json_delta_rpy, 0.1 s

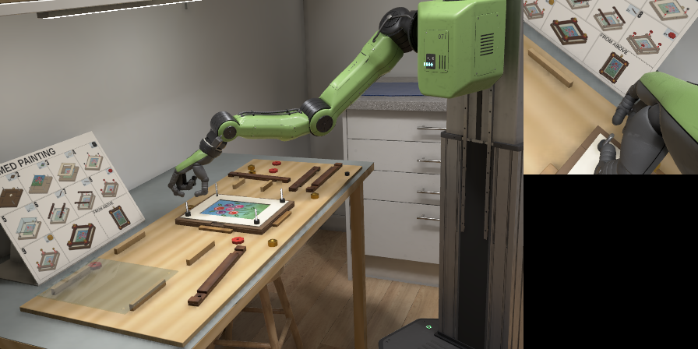R 684 -391 85, 13 12 -98, 69 -73 1, 16, tips 17 25 107, 17 68 108, 6 44 74, -10 40 66. Base. Camera 1443 1051 648, -55 -78 -30, -80 59 -7

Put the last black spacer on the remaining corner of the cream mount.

{"arm": {"position": {"x": -8.5, "y": 19.7, "z": 2.1}, "rotation": {"roll": -1.0, "pitch": 1.1, "yaw": 4.0}, "grip": 0.17}}
